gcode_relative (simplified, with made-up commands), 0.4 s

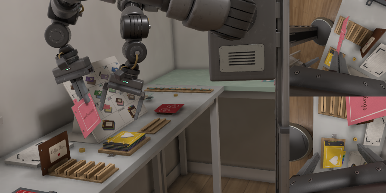R 448 50 147, 31 12 -94, 94 12 33, 110. L 514 167 221, -26 -6 -96, 97 -3 -26, 1. Base. Camera 42 1255 499, 24 -94 -24, -97 -23 -8

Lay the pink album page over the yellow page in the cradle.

T1 G91 G1 X-14.8 Y2.9 Z47.0 A0.7 B-11.7 C12.4 S109.6
T2 G91 G1 X-7.4 Y-34.8 Z-1.5 A-0.5 B12.1 C10.4 S0.3
